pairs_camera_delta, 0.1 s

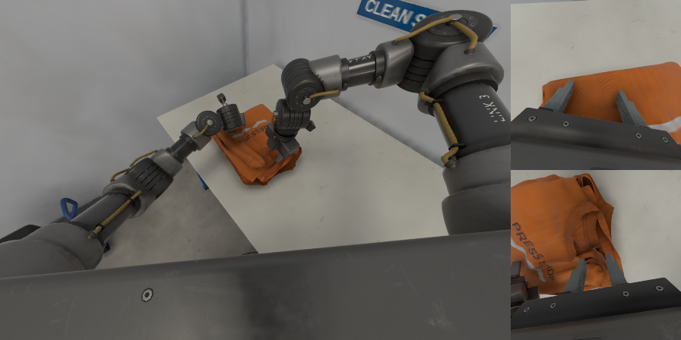R 72 -58 640, -9 40 91, 53 80 -29, 36. L -108 -204 791, -12 -17 98, 98 -15 10, 77. Base. Head -5 58. Camera 644, 0 -53 -85

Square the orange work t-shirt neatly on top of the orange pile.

R: position x=+9 y=-3 z=+7 rotation rx=-0.1 ry=+0.1 rz=+0.0 | L: position x=+0 y=+1 z=+2 rotation rx=-0.2 ry=+0.2 rz=-0.1 grip=+1 | base forward=+0 left=+0 turn_left=+0.0
